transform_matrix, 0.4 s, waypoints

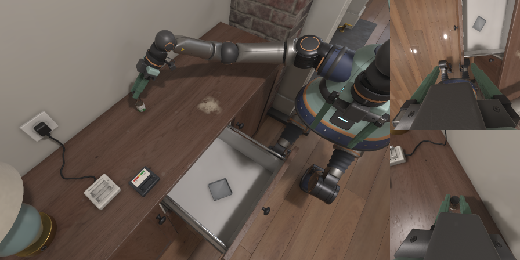R 551 -659 330, 57 -31 -76, -48 -87 0, 22. L 409 -35 464, 0 0 -100, 0 -100 0, 80. Camera 842 -100 932, -41 -38 -83, -63 78 -4
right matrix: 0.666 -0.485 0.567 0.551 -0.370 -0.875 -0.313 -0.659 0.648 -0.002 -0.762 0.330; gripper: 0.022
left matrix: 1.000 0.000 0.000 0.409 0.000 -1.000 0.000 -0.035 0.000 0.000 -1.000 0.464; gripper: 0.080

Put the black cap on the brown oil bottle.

right matrix: 0.665 -0.485 0.568 0.550 -0.371 -0.875 -0.313 -0.660 0.648 -0.002 -0.762 0.315; gripper: 0.000
